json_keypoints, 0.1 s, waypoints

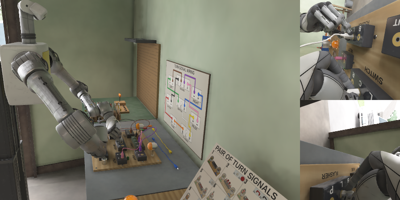R 379 -86 56, 50 45 -74, -62 78 5, 0, tips 17 39 133, 18 60 135, 7 49 68, -11 47 60. L 497 -1 57, 62 -27 -73, 35 93 -4, 0, tips 17 -41 134, 17 -62 135, 7 -48 68, -11 -47 60. Base. Camera 280 -1316 680, 28 92 -27, 96 -28 3
{"right": {"points": [318.8, -139.1, 144.6, 385.0, -93.4, 55.0, 372.6, -77.8, 56.0], "thumb": [16.6, 38.6, 133.4], "index": [17.7, 59.9, 134.8], "middle": [7.2, 48.6, 67.9], "ring": [-10.7, 46.6, 60.2]}, "left": {"points": [422.2, 31.4, 145.1, 500.6, 8.7, 56.6, 493.5, -10.0, 57.4], "thumb": [16.9, -40.5, 133.7], "index": [17.2, -61.9, 134.7], "middle": [7.1, -48.2, 68.1], "ring": [-10.8, -46.6, 59.9]}, "base": [0.0, 0.0, 0.000]}

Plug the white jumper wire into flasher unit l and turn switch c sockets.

{"right": {"points": [320.3, -137.8, 142.0, 386.9, -93.3, 52.1, 374.4, -77.5, 52.9], "thumb": [16.6, 39.6, 133.4], "index": [17.7, 58.9, 134.8], "middle": [7.1, 48.5, 69.3], "ring": [-10.7, 46.6, 60.7]}, "left": {"points": [424.8, 30.6, 142.0, 502.5, 9.4, 52.5, 495.2, -10.1, 53.2], "thumb": [17.0, -40.5, 134.6], "index": [17.2, -60.9, 134.7], "middle": [7.0, -48.3, 68.1], "ring": [-10.8, -46.6, 59.8]}, "base": [-0.1, 0.0, 0.000]}
